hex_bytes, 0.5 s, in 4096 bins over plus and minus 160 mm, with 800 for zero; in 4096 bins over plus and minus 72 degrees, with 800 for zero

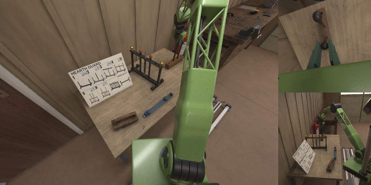R 372 513 990, 23 95 19, 64 0 -77, 21. Base. Camera 1487, 0 78 62, 100 0 0

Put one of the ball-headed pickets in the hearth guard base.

88E7FF63D800800800FFF800800800
